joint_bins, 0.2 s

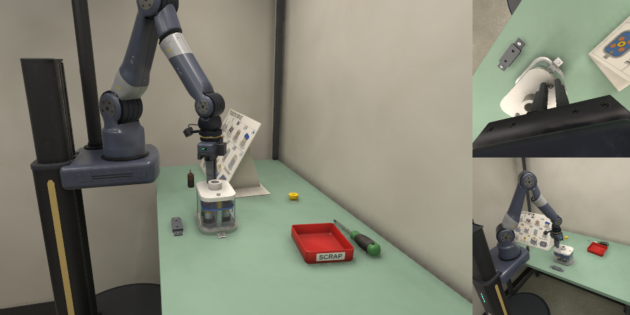R joints 42 35 109 0 36 166, 328 -237 942, 0 0 -100, 47 88 0, 17. Torso joints 586. Base. Camera 174 -1201 1276, 23 94 -27, 97 -23 0

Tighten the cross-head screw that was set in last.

128 129 128 127 128 88 57 128 128 128 128
